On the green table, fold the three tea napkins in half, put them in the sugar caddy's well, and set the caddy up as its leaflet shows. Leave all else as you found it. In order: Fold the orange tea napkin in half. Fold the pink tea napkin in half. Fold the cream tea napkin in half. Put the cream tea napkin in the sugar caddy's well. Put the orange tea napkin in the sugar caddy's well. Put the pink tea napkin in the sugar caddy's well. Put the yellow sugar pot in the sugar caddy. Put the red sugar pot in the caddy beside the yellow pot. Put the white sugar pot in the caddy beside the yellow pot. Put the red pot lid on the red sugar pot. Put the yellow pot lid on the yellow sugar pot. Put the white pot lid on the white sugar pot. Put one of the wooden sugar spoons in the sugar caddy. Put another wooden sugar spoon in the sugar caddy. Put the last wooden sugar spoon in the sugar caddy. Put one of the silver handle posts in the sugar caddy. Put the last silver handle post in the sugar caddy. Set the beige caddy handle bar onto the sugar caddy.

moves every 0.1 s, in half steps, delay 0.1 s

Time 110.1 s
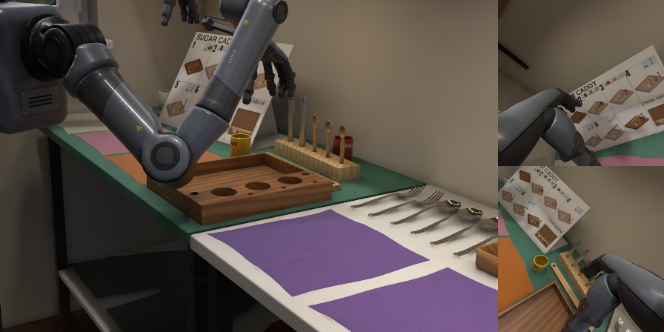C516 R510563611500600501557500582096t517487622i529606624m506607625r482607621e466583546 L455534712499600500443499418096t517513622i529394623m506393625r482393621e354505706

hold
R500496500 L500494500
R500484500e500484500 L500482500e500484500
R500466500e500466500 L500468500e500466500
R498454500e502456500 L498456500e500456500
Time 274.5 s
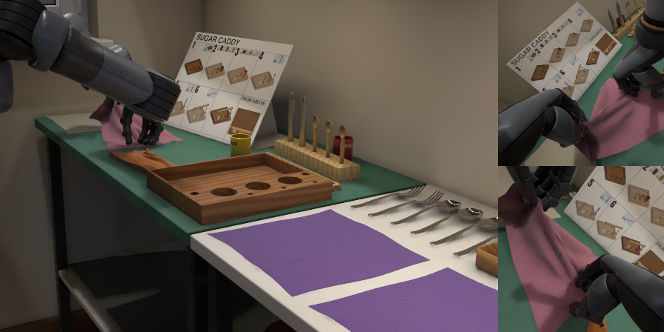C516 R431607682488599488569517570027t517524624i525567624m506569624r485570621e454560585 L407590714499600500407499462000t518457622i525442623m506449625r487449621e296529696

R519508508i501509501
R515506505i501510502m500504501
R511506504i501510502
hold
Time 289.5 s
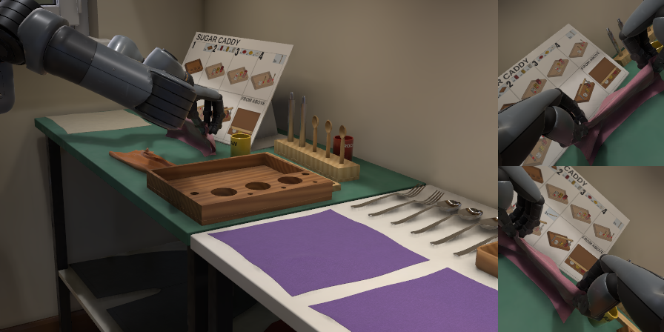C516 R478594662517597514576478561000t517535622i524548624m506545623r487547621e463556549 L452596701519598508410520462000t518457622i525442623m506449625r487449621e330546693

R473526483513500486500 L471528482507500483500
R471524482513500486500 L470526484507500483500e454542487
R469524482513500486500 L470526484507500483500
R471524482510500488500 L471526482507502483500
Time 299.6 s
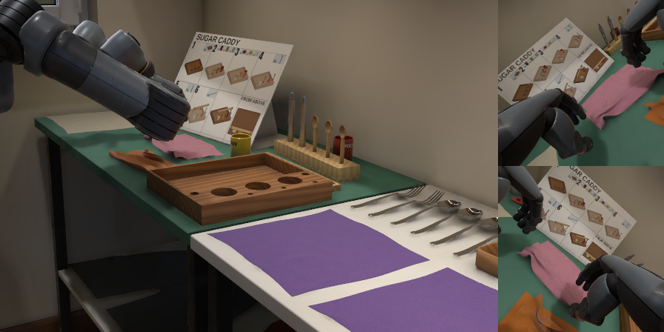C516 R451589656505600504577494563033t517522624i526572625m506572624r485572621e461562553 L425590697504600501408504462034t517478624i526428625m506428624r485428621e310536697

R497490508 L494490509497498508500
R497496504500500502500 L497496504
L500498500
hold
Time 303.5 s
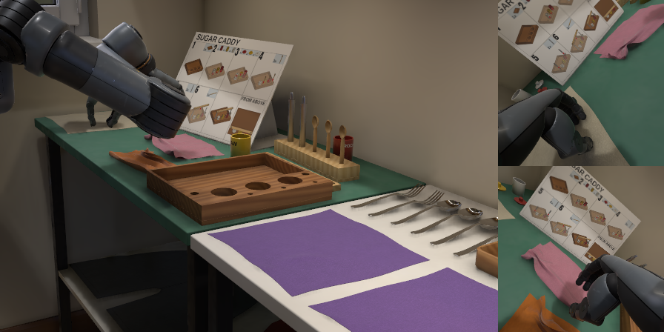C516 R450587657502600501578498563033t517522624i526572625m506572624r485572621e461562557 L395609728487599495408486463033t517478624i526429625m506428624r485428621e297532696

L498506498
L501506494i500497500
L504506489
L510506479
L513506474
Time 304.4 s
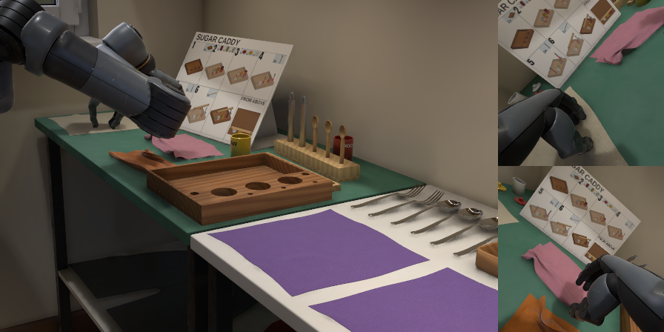C516 R450587658502600501578498563033t517522624i526572625m506572624r485572621e461562557 L398609723487599495408486463033t517478624i526429624m506428624r485428621e298533696

L516508470500502502500
L515508472i500496501
L516506470
L516506470
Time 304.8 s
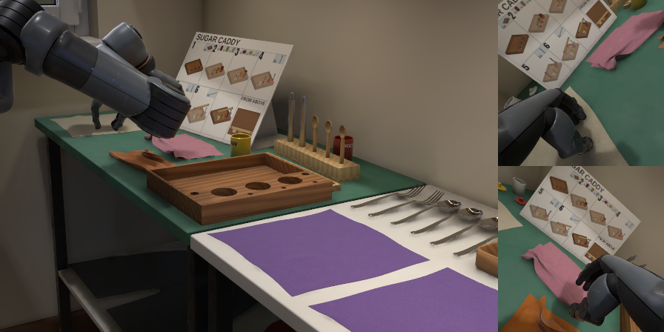C516 R450587658502600501578498563033t517522624i526572625m506572624r485572621e461562557 L401609719487599496408486463033t517478624i526429625m506428624r485428621e299535696

L516508470i500495501
L516508470
L514506470
L516506470
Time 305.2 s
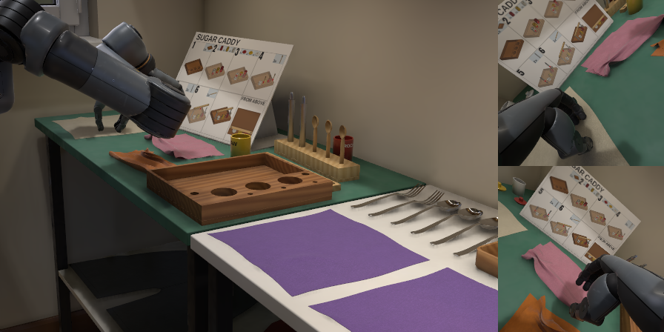C516 R450587657502600501578498563033t517522624i526572625m506572624r485572621e461562557 L404609713487599496408486463033t517478624i526429625m506428624r485428621e301536696

L516508470i500495500
L516506470
L514506470
L515506472
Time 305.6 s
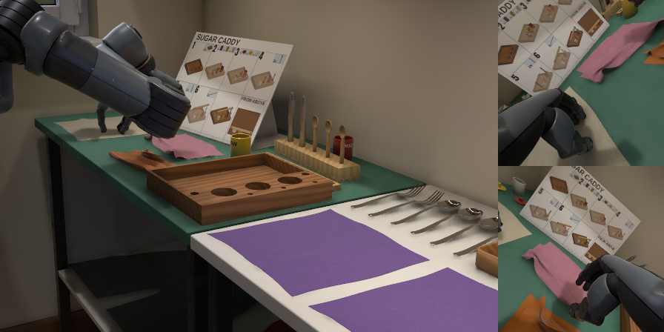C516 R450587657502600501578498563033t517522624i526572625m506572624r485572621e461562557 L407609708487599496408486463034t517478624i526428625m506428624r485428621e303537696

L515506472
L513506476
L508506481i500497501
L504506489
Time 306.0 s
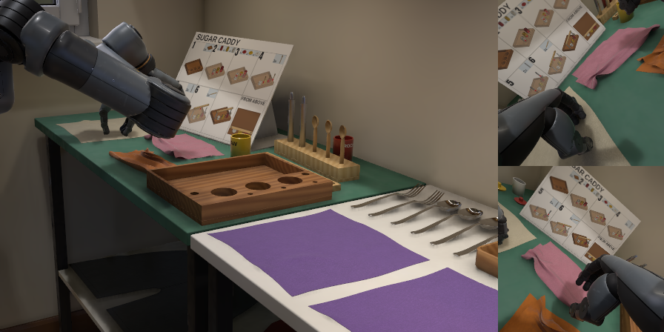C516 R450587657502600501578498563033t517522624i526572625m506572624r485572621e461562557 L410609703487599496408486463034t517478624i526427625m506428624r485428621e305539696

L501506492
Li500498500
hold
hold
R497500506 L501498496
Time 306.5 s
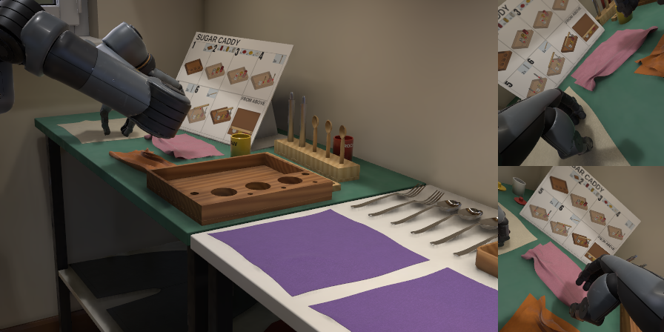C516 R450587658502600501578498563033t517522624i526572625m506572624r485572621e461562557 L411609702487599496408486463034t517478624i526427625m506428624r485428621e305539696

R492500513t500499500i500501500m500501500r500501500 L498488498t500501500m500499500r500499500
R485502526 L497474506
R477504536t500498500i500502500m500502500r500502500 L494468513500500498500t500503500m500497500r500497500
R472506544t500497500i500503500m500503500r500503500e491500551 L489478526t500503500i500499500m500497500
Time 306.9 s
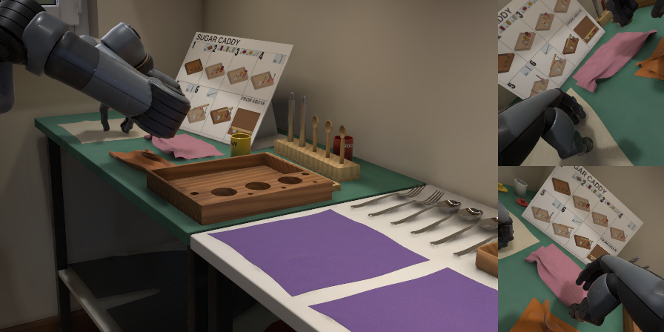C516 R448587661501600501578498563035t517521624i526572625m506573625r485573621e460562561 L411605703487599495408486463036t517479624i526425625m506427624r485427621e305538697

R467512547 L483490540501500496500
R467514549500498500500t500496500i500504500m500504500r500504500 L480496545501500496500t500504500i500497500m500496500r500496500
R466514551t500498500i500502500m500502500r500502500 L479500547501500496500t500502500i500499500m500498500r500498500
R466512551t500495500i500505500m500505500r500505500 L481500545501498496500t500505500i500496500m500495500r500495500
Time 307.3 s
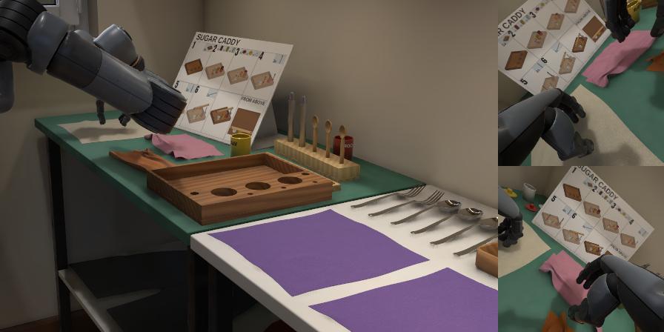C516 R441590672501600501577499564042t516517624i526576625m506577625r485577621e457563572 L407603711489599496408489463043t517482624i526423625m506423624r485423621e301535696

R467512549t500498500i500502500m500502500r500502500 L480498545503498496500t500502500i500498500m500499500r500498500
R467514549500498500500t500494500i501506500m500505500r500505500 L480498545503500496500t500506500i501494500m500495500r500495500
R467514549t500498500i500502500m500501500r500502500e479496547 L480498545501500496500t500502500i500498500m500499500r500499500
R467514549t500494500i501506500m500506500r499506500e477494547 L480500545501500496500t500506500i501494500m500494500r499494500
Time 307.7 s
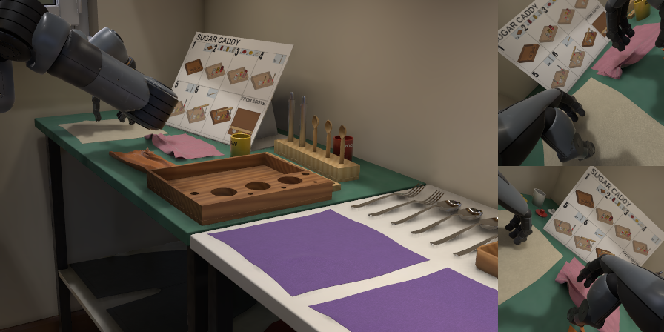C516 R435592682501600500577499564049t516514624i527580625m506580625r484580621e452564584 L403603720492600497408491463049t516486624i527420625m506420625r484420621e297534696

R467512549t500498500i500501500m500502500r500502500e473494546 L480500545503500496500t500502500i500498500m500498500r500498500
R467512549t500493500i501506500m500506500r499506500 L480498545503498496500t500507500i501494500m500493500r499493500
R467512549502498500500t500498500i500502500m500502500r500502500 L480498545501498496500t500502500i500498500m500498500r500498500
R467512549t500493500i501506500m500506500r499506500 L481498545501500496500t500507500i501494500m500494500r499494500
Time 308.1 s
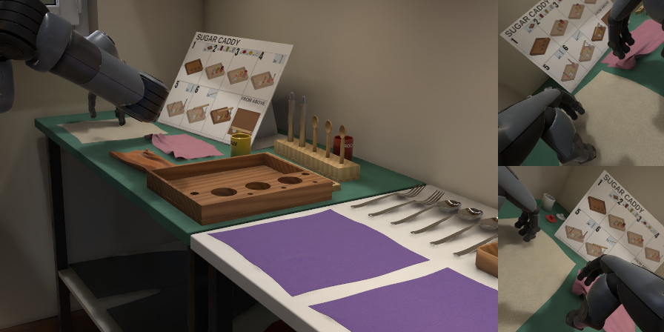C516 R426596694501600500577499564061t516508624i527586625m506586625r484586621e446563594 L398603731495600498408495462062t516492624i527414625m506414625r484414621e295532695

R467514549t501498500i500502500m500502500r500502500 L481500545501500496500t500503500i500497500m500497500r500497500
R467514549t501493500i501506500m500506500r499506500 L480500545503500496500t501507500i501494500m500493500r499494500e494490499
R469516545500498500500t500497500i500502500m500503500r500502500 L480504541503498496500t501503500i500497500m500497500r500497500
R478526531t500495500i500504500m500504500r500504500 L486518530t500504500i500496500m500496500r500496500
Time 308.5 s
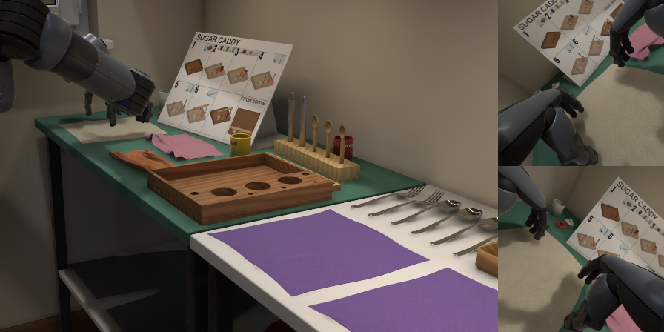C516 R419599704501600500576499565072t517503624i528591625m506591625r483591621e438561603 L394603741498600499408498462073t517498624i528409625m506408625r483408621e294531695

R489536516 L493532515500500498500r500498500
R497534506m500502500 L499532506
R500524502 L500522500
R500512500 L500510498
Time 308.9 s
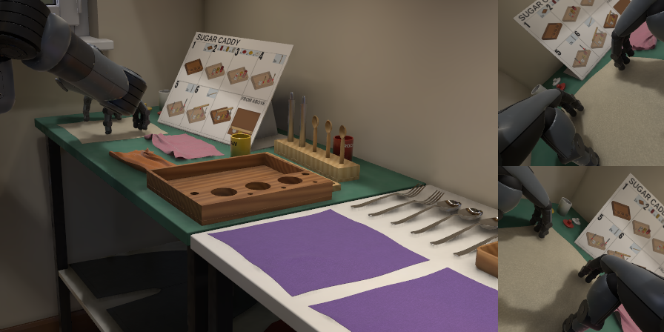C516 R417606708501600500576499565078t517499624i528593625m506594625r483594621e433562607 L393609744499600499408499461078t517500624i528406625m506406625r483406621e295534695

hold
L500500500
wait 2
R500502500 L500502500
R498504500 L500506500
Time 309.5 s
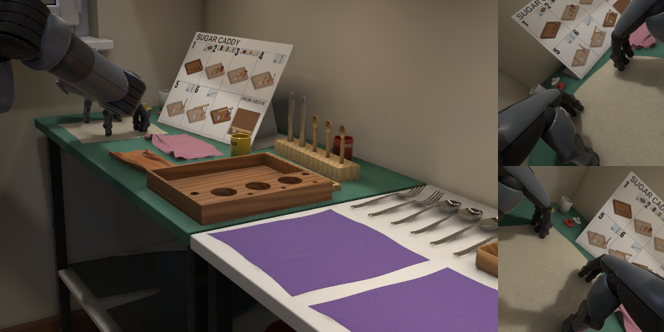C516 R417607708501600500576499565078t517499624i528593625m506594625r483594621e433563606 L393609744499600499408499461078t517501624i528406625m506406625r483406621e295534695

R498506500 L500508500
R500506500 L498508500
R500508500 L498510500m500501500r500501500
R500508500 Lt500495500i500503500m500502500r500505500
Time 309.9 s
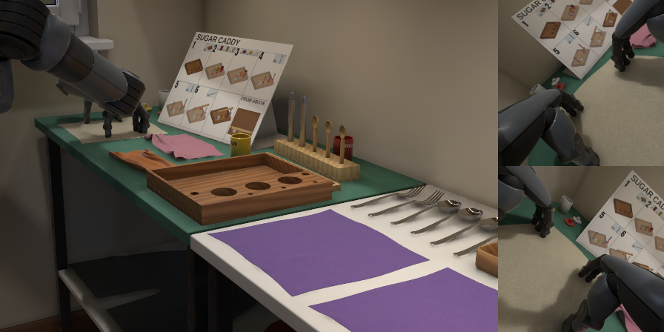C516 R417608708501600500576499565078t517499624i528593625m506594625r483594621e433563606 L393610744500600500408500461078t517501624i528406625m506406624r483406621e295535695

R500508500 Lt500489501i500506501m500504501
Lt501487501i500506501m500505501r500504500
R500510500t500501500 Lt501491500i500504500r500503500
Lt501497500i500501500m500503500
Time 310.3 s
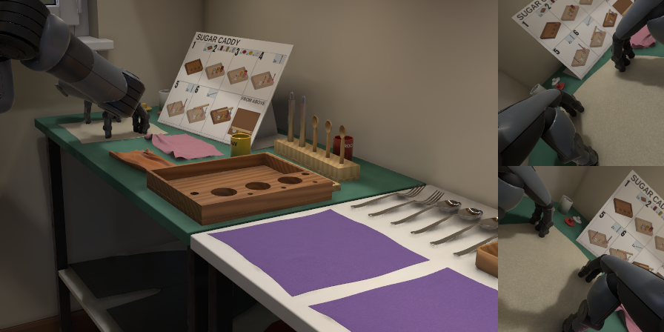C516 R417608708501600501576499565078t517499624i528593625m506594624r483594621e432563606 L393610744500600500408500461072t516496624i527410626m506407625r484411621e295535695

Lt500499500m500503500r500502500
Lm500504500r500503500
Lt500501500
Lt500502500i500499499
Li500498499m500502500
Lt500502500
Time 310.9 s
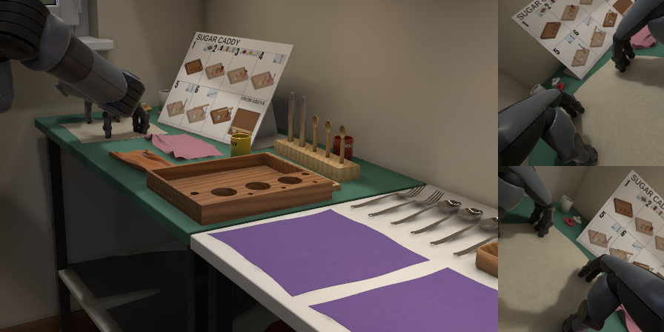C516 R417608708501600501576499565078t517499624i528593625m506594624r483594621e432563606 L393610744500600500408500461068t517494624i527412626m506409625r484415621e295535695

hold
Lt500502499
R502508500
Rt500503500i500498500m500497501r500498500 Lt500499500i500502500m500503500
R504508503t500505500i500496500m500495500r500496500 L500512500t501484500i499510500m500507500r500502500
Ri500496500m500495500 Lt502469497i499518500m500512499
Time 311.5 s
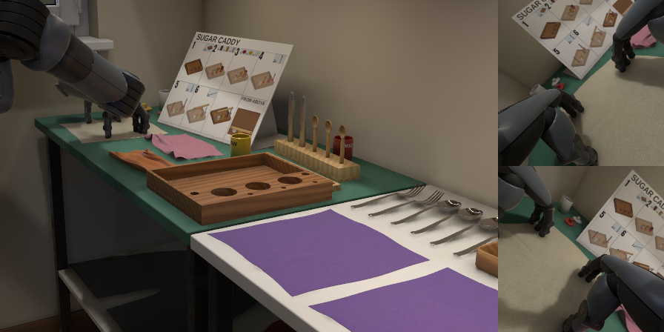C516 R417608708501600501576499565078t517499623i528593625m506594624r483593621e432563606 L393610744500600500408500461069t517495624i528410625m506409624r484415621e295535695

R505510505t500506500i500496500m500495500r500496500 L502512500t503458492i498522498m500516498r500502500
Rt500507500i500496500m500495500r500496500 L506512503t504460489i498522496m500515498r500506500
R507508505i500496500m500495501r500496500 L506512503t503473489i498524494m500517498r501511500
R505510505t500503501i500495500m500495501r500496500 L502510502t501485493i498521494m500516498r501515500
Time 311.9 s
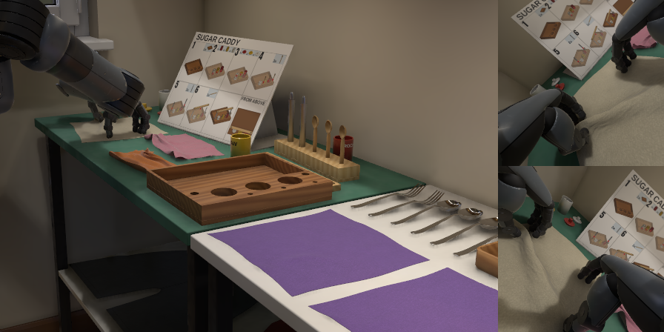C516 R417608708501600501576499565073t516500623i527588625m506591624r484589621e432563607 L394610744500600500408500461023t518463620i526426624m506423623r484417621e296535695

R505510505i500495500m500495501r500496500 L500508502t500492497i499515496m500513498r501514500
R506508503i500495500m500495500r500495500 L501508504t501491497i499516496m500509499r501511500
R505508505t501501500i500495500m500495500r500495500 L501510504t501489495i499517494m500506499r501508500
R507510505t501500500i500495500m500495500r500495500 L501512504t501487494i499518494m500506499r501506500
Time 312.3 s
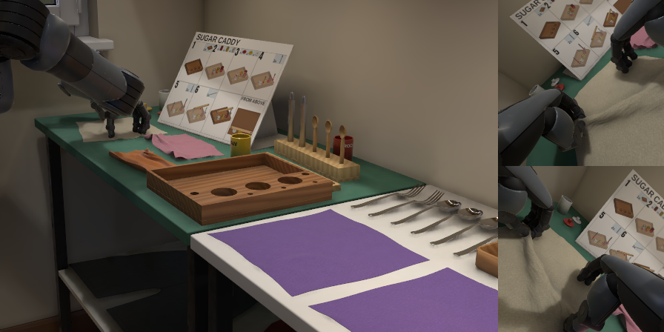C516 R418608709501600501576499565066t516501624i527582625m506586625r484583621e432563607 L395610744500600500408500461000t519450615i525438623m506442621r486435621e297536696

Ri500495500m500495500r500495500 L503512505t501486493i498519493m500506498r500505500
R505510505i500495500m500495500r500495500 L505512505t502485493m500506498
R507510505t500501500i500495500m500495500r500495500 L505512507t502484492i498520492m500507498r500503500
R507510505i499495500m500495500r501494500 L507512507t502483492m500507498r500503500
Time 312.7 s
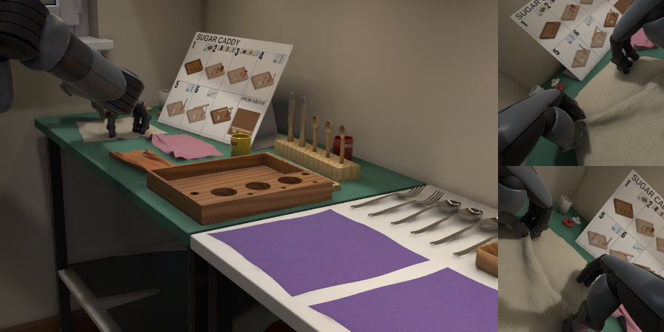C516 R419608710501600501576498566064t517499623i526578625m506582625r485577621e432562607 L395610745500600499408500461000t519451616i525439624m506444622r486442621e298536696

R505510505i499494500m500495500r501494500 Li498521492
R505510505i499494500m500495500r501494500 L507510505t502482491m500507497
R507510505i499494500m500495500r501494500 L507510505i498522491m500508497r500502499
R507512505i499493499m500495500r501494499 L509510506t502481490
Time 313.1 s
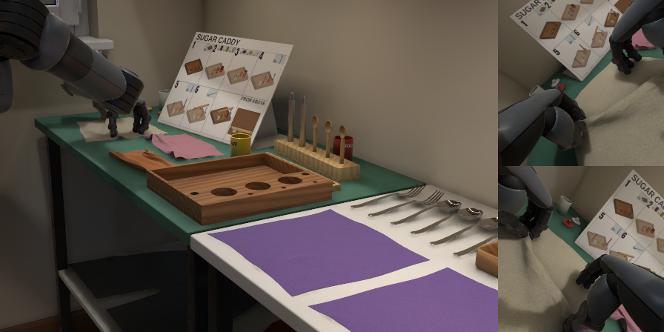C516 R420608710501600501576498566059t517500623i526573625m506577625r485569621e432562608 L396610745500600499408500461000t519451617i525439624m506445623r487445621e298536696

R505512505i499493499m500495500r501494499 L507510505i498523490m500508496r500502500
R505510505m500495500r501494500 L507510505m500508496
R506510503m500495500 L508510503t502480490
R506510503i500495500m500495500r500495500 L508510503
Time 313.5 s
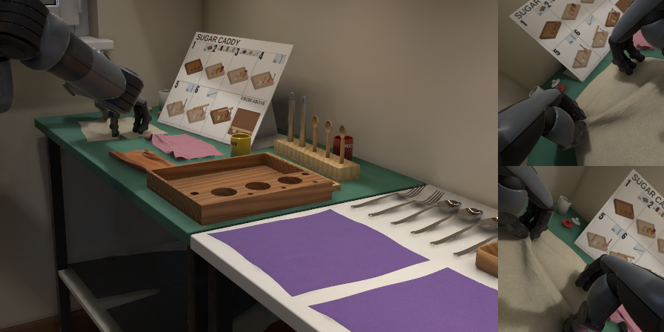C516 R421608711501600501576498565054t517499623i525568625m506571625r486562621e432562608 L397610746500600499408500462000t519451617i525439625m506445623r487447621e300536696

R506510503m500495500r500494500 L508510503m500509496
R506510503i500495500m500495500r500495500 L508510503t502480489i498524490r500501500
R506512503i500495500m500495500r500495500 L508508503
R508512503i500495500m500495500r501494500 L508510503i498525489
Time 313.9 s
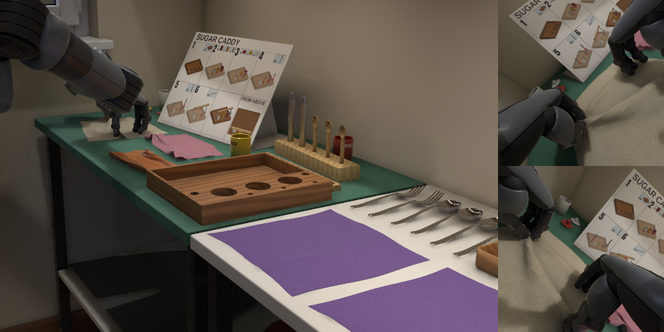C516 R422608712501600501575498566049t517500623i525564625m506567625r487556621e431561608 L398610746500600500408500461000t519450617i525439625m506446624r487447621e301537696

R508510503i499495500m500495500r501494500 L509510504m500509495
R506510503i499494500m500495500r500495500
Ri499494500m500494500 L506508503
Ri499493499m500494499
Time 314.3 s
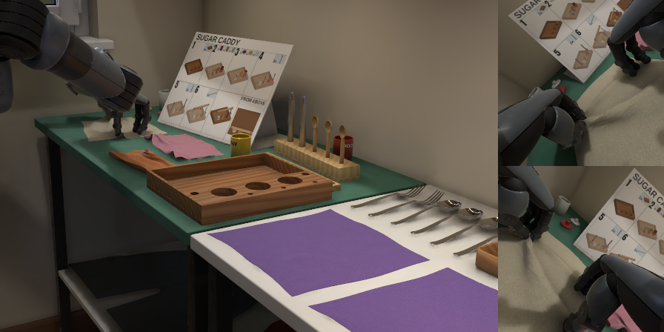C516 R422608713501600501575498566043t517500623i525559625m506561625r487549621e431561609 L399610747500600499408500461000t519450618i525439625m506446624r487448621e302537696

R502512498i500498499m500494500
R502512498i500499499m500495500 L504508501
Rm500495500
Rm500494499
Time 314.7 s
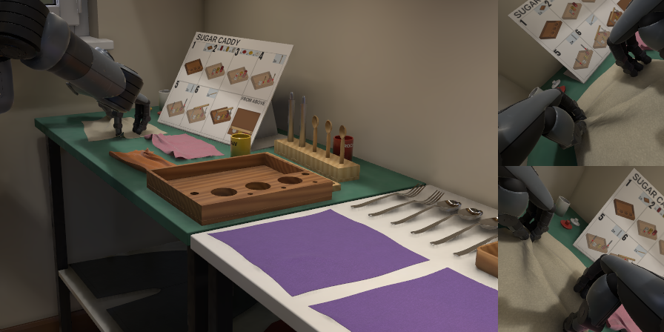C516 R423608713501600501575498566038t517501623i524557625m506554625r487548621e431561609 L399610747500600499408500461000t519450618i525439625m506446624r487448621e302537696

Rt500512500i500495498m500498498r500501500
Rt501528499i499487495m500494497
Rt503542493i498478490m500491495r500500499
Rt504547489i498476490m500487495r500499500
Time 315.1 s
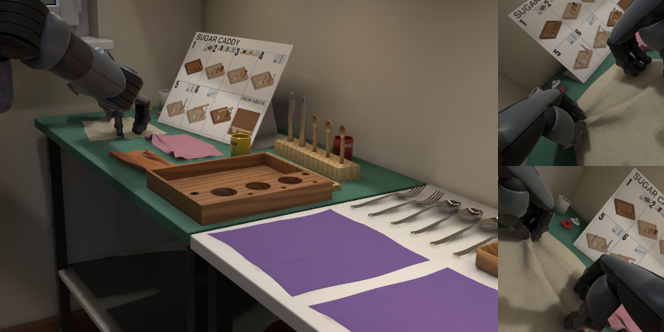C516 R422608713501600501575499566029t516506624i524552623m506550623r487548621e431561609 L399610747500600500408500461000t519450618i525439625m506446624r487448621e302537696

Rt504539487i499483493m500489496
hold
Rt504527489
Rt505528488i499488493m500496498
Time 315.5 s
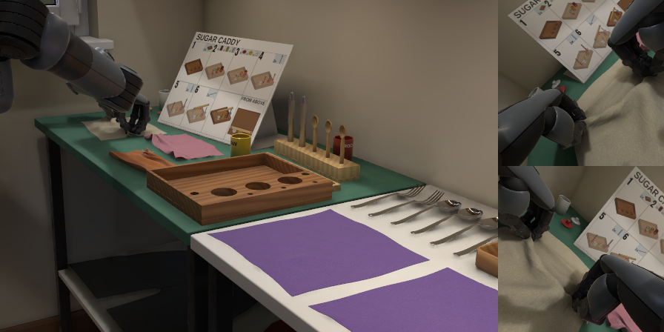C516 R422608713500600501576499566000t516531621i523539620m506541621r487548621e431561609 L399610747500600500408500461000t519450618i525439625m506446624r487448621e302537696

Rt505528488
Rt505528488
Rt505529488
hold
R504508501t506529487
R504504501 L502504500
R504500501 L502498500
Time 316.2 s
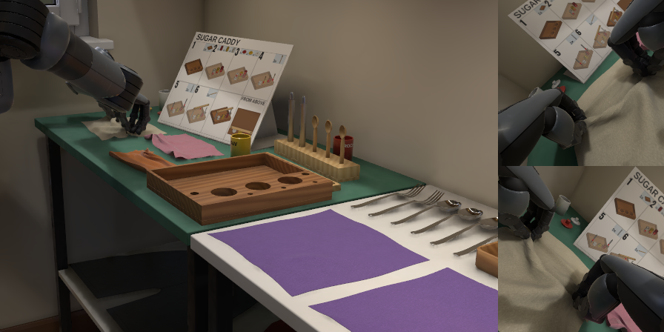C516 R422608713501600500576499566000t515533621i523540621m506540620r487547621e431561609 L399610747500600500408500461000t519450618i525439625m506446624r487448621e302537696

R504492501 L504490501
R502484500 L502482500m500510495
R500478500 L500478498r500501500
R500478498 L500478498
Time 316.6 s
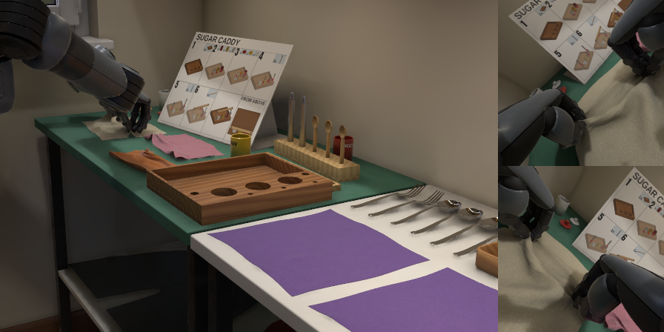C516 R423606713500600500576500565000t515533621i523540621m506540621r487547621e432560609 L400608747499600499408499461000t519450618i525439625m506446624r487448621e302536696

R500480500 L500480500t502479488
R500488500 L500488500
R500496500i499487492m500498498r500502500 L500496500
Ri499490493m500500498r500504500 Li498526489
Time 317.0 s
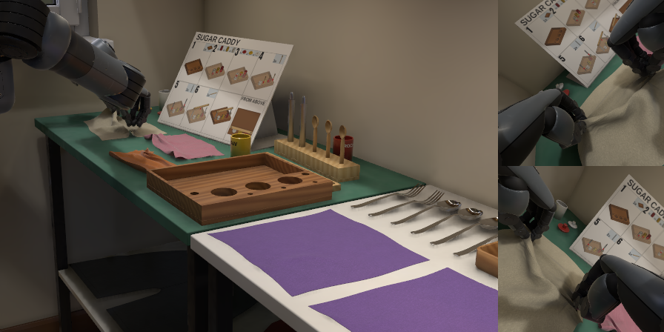C516 R423602713501600500576499565000t515533621i523540621m506540621r487547621e432559609 L400604747499600499408499461000t519450618i525439625m506446624r487449621e301534697

R500500500t505526489i499492494m500501498
R498498500t504518493i500495496m500502500
R498498498t503512496i500497498m500502501
Rt502508498i500501500m500505502r500502500
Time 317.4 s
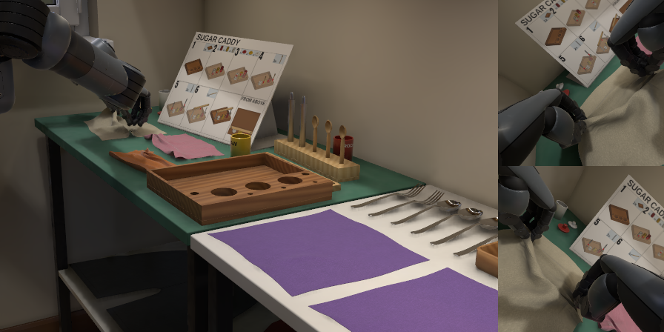C516 R423602713501600500576499565000t515535621i523543621m506544620r487551621e432559609 L399604747499600499408499461000t519450618i525438626m506446624r487449621e301534697

R501498496t501502500i501510502m500511503r499505500 Lm500510495
R499496496t500496502i501516503m500516503r499508500
R499496496t500496502i501515503m500511502
R499496496t500493502i501513502m500510501r499508500
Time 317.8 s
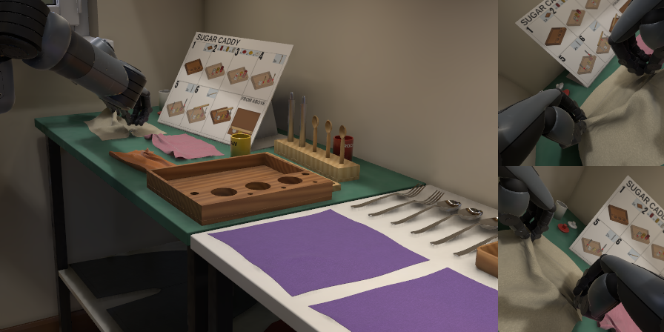C516 R423601712501600500576499565001t516536621i524552623m506554623r487556621e433559609 L399604747499600499408499461000t519450618i525439626m506446624r487449621e301534697

R499496496t501497501i501506501m500505501r500505500
R498496498t501495500i501506500m500506500r499506500
R498496498t500498500i500502500m500502500r500503500
R499496496t500495500i500505500m500505500r500505500
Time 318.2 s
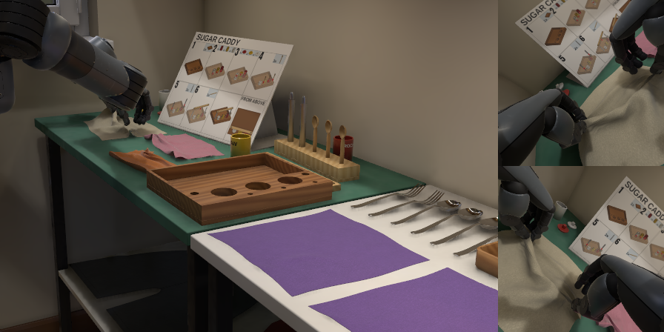C516 R422601712501600500576499565018t516529623i525565625m506564625r486564621e433560608 L399604747499600499408499461000t519450618i525439626m506446624r487449621e301534697

R499496496t500497500i500502500m500503500r500503500
R499496496t501495500i500505499m500506500r499506500
R499496496t501498500i500501499m500502500r500502500
R499500496t500496500i500504500m500504500r500504500
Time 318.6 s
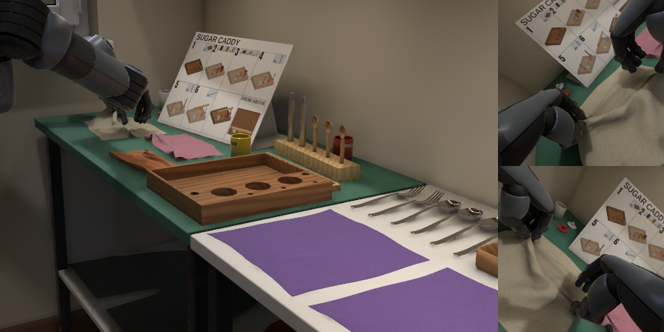C516 R422600711501600500576499566027t516525623i525569625m506569625r485569621e434560608 L399604747499600499408499461000t519450618i525439626m506446624r487449621e301534697

R498506498r500503500
R496516497
R496522497
R496524497
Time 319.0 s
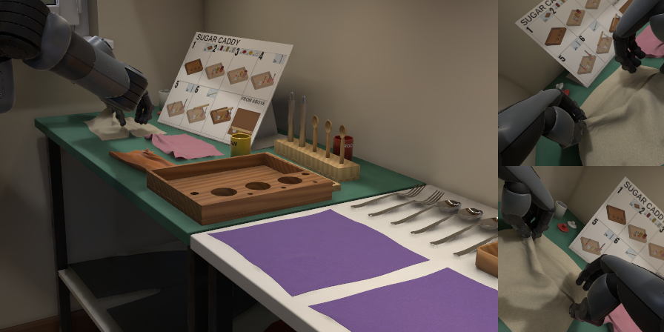C516 R422601710501600500576499565034t517521623i526572625m506573625r485573621e434561608 L399604747499600499408499461000t519450618i525439626m506446624r487449621e301534697

R496524497
R498518498
R498510500
hold
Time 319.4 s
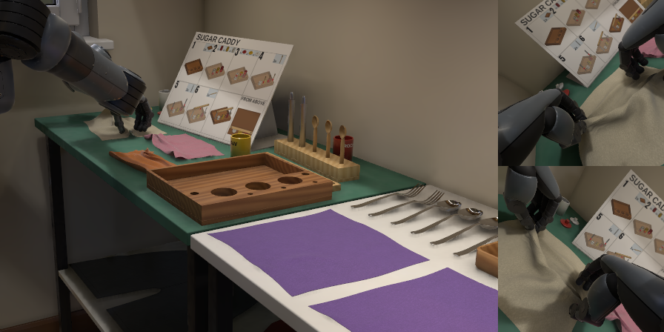C516 R421606710501600500576499565035t517521623i526572625m506573625r485573621e433562607 L399604747499600499408499461000t519450618i525439626m506446624r487449621e301534697

hold
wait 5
R500504500
R500506500
R500508500
